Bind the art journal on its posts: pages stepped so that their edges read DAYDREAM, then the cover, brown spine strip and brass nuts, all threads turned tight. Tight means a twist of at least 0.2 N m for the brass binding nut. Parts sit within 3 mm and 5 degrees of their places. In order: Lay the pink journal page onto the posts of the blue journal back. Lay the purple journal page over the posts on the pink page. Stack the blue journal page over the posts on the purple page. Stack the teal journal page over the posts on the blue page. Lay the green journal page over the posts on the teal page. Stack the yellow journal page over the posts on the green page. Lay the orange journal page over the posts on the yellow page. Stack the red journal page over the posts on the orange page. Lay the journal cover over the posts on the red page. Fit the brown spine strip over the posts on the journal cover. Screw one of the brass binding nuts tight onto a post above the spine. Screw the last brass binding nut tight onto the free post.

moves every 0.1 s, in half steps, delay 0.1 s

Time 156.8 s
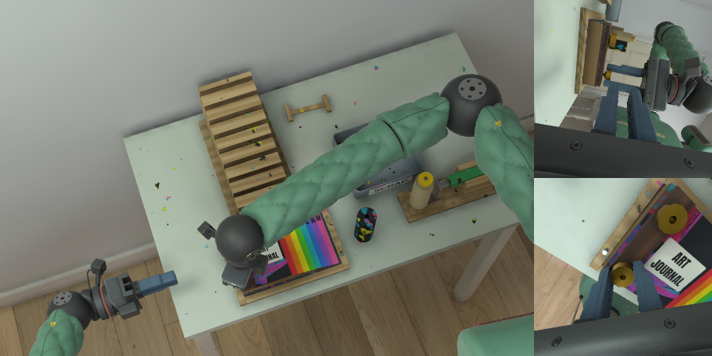C567 R477917375500600500553500585024e587857438 L442909373594500533500400500012e394844245

R502502498502612500500
R502502498502614500500e495536491
R502502498500610500500
R500502498500614500500
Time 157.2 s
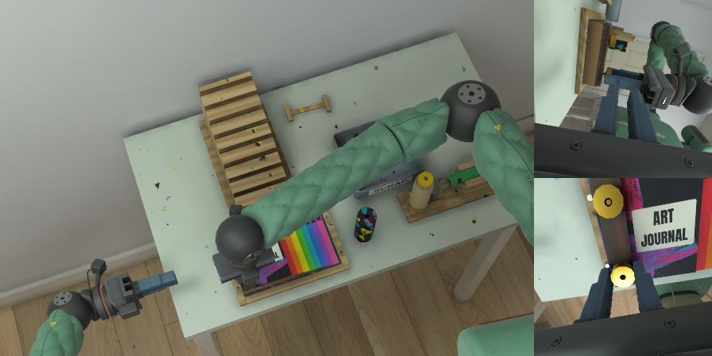C567 R477917375500600500598500518024e587863437 L442909373594500533500400500012e394844245

R500502498500614500500
R502502498500610500500
R502500500500612500500e496544487
R502502500500612500500
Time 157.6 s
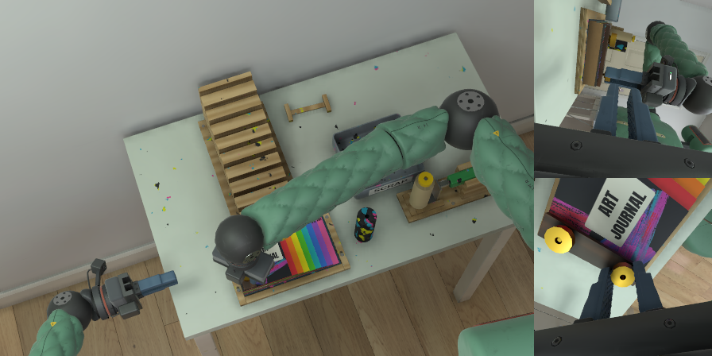C567 R477917375500600500579500439024e587869435 L442909373594500533500400500012e394844245

R502502500500614500500
R502502500500612502500
R502502500500612500500
R502502500500614500500e496546483
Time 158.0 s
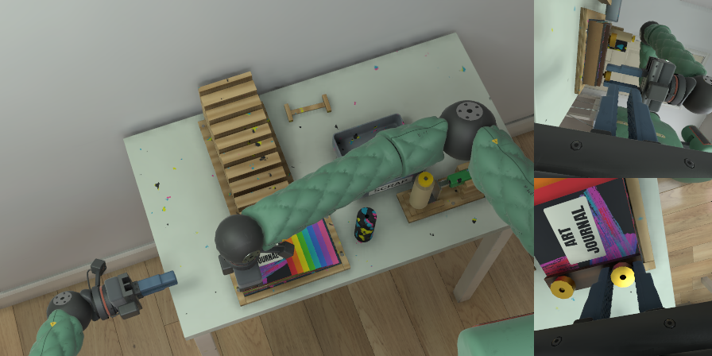C567 R476917375500600500507500400024e587877433 L442909373594500533500400500012e394844245

R502502500502610500500
R502502500500610500500
R502502500500612500500e495552477
R502502500502612500500
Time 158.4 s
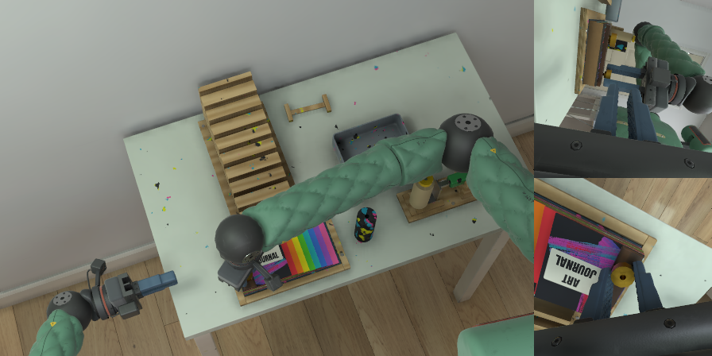C567 R477917375500600500431500428024e588886430 L442909373594500533500400500012e394844245

R502498498500500500500
hold
R502496500
hold
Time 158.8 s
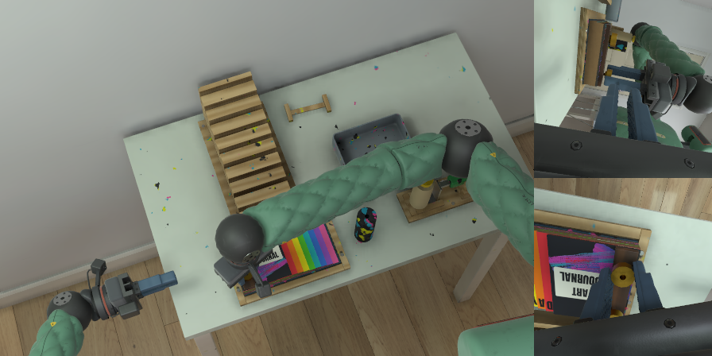C567 R477916375500600500426500433024e588886430 L442909373594500533500400500012e394844246

hold
R502498500500500500500
Re494484503
R502498498e495470509
Re493508493
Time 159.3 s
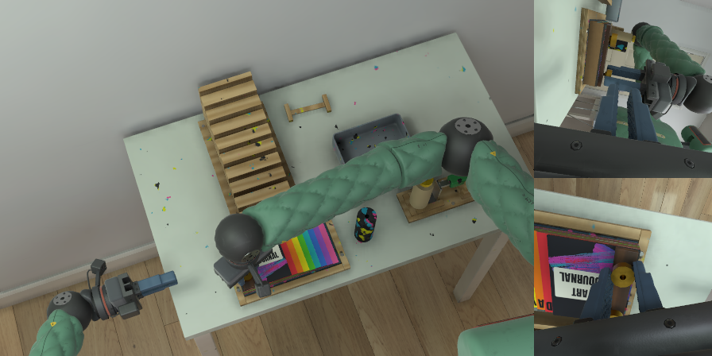C567 R476917375500600499426500433024e588883432 L442909373594500533500400500012e394844246

hold
hold
R502498498
hold
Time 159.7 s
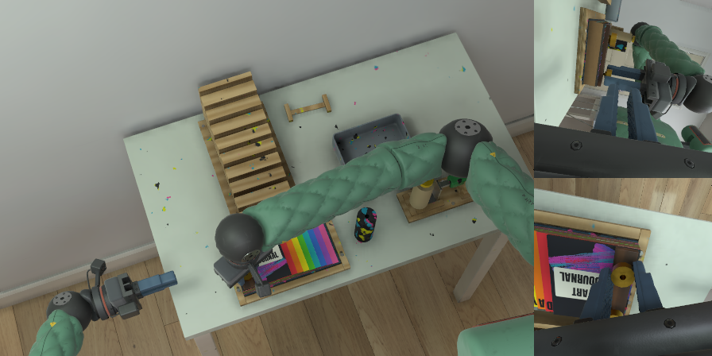C567 R476917375500600499426500433024e588886430 L442909373594500533500400500012e394844245

hold
hold
Re495480505
Re492450515
Re495432522
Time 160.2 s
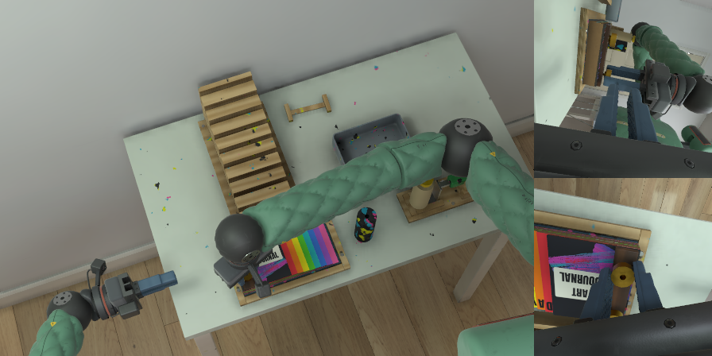C567 R476917375500600499426500433024e588881432 L442909373594500533500400500012e394844245

Re491426519
Re492424517
Re488424513
Re488422511
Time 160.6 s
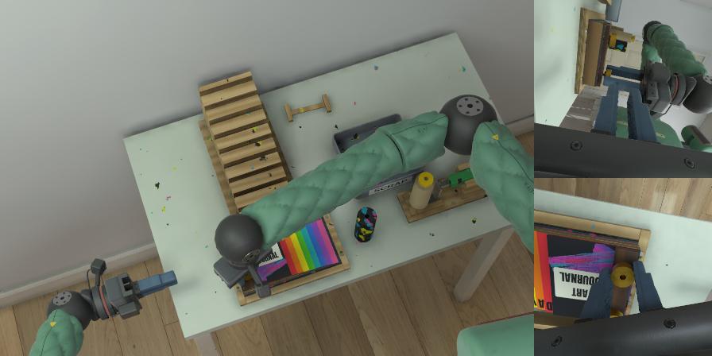C567 R476917375500600499426500433024e587864437 L442909373594500533500400500012e394844245

Re487426506
Re484428502
Re484428500
Re484424498
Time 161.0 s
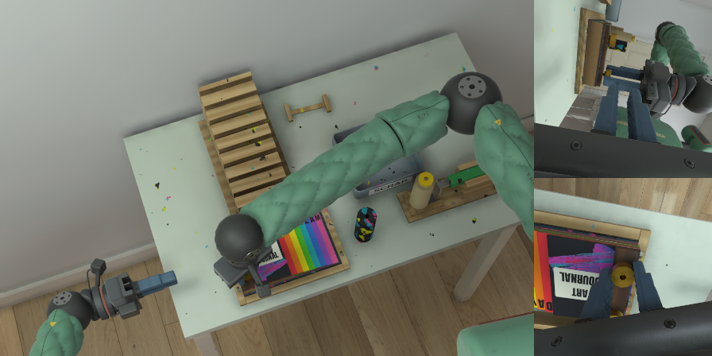C567 R476917375500600499426500433024e585847438 L442909373594500533500400500012e394844245

Re481430493
Re483434492
Re481450489
hold
